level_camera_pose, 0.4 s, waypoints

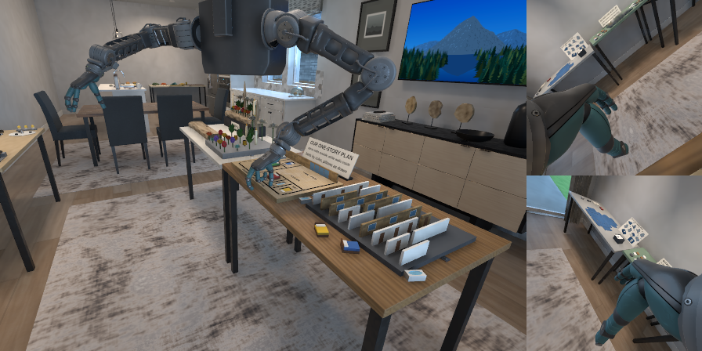R -700 160 1109, 0 100 0, -53 0 -85, 96, tips 15 -12 123, 21 106 124, 4 106 125, -13 107 122. L -2 423 966, 0 100 -1, 91 0 41, 67, tips 15 -6 125, 24 -87 126, 6 -88 125, -10 -40 66. Base. Camera 1366, 1 37 93, 100 -2 0
R325540527500600500447500415096t500500500i500500500m500500500r500500500 L499606492500600499591500541067t500500500i500500500m500500500r500500500 B500500500

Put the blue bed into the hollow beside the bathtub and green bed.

L521606469501600499566500575067i500499500r500500499
